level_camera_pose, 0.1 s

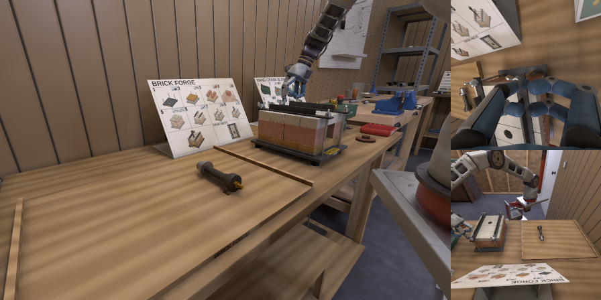R 261 98 919, -41 91 -4, 77 38 51, 0, tips 1 0 147, 18 11 109, -18 11 109, -18 -11 109. Base. Camera 1096, 0 34 94, 100 1 0
R565525480459591496577538551000t500500500i500500500m500500500r500500500 B500500500

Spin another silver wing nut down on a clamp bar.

R564525474459591495577537551000t500503498
